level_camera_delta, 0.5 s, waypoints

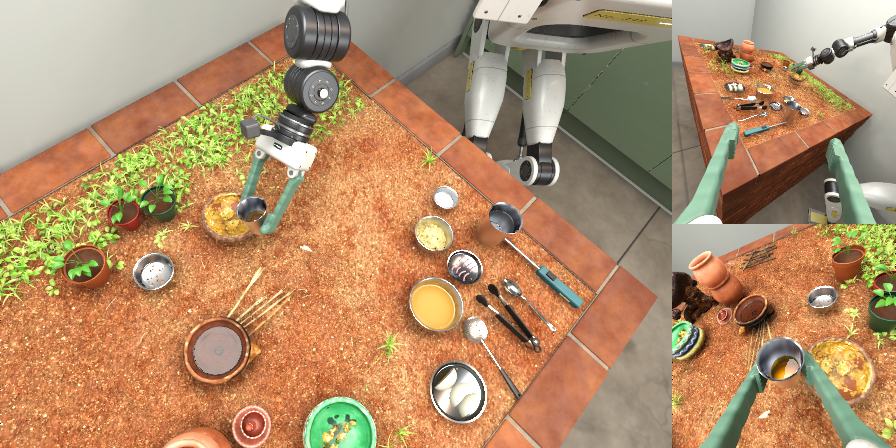R -62 707 348, -34 67 -66, -77 22 61, 43. L 786 566 338, -93 37 -2, -8 -15 99, 124. Camera 811, 11 89 44, 99 -12 0

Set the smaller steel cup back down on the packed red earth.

R508507653503460526490 L500500500500500500500
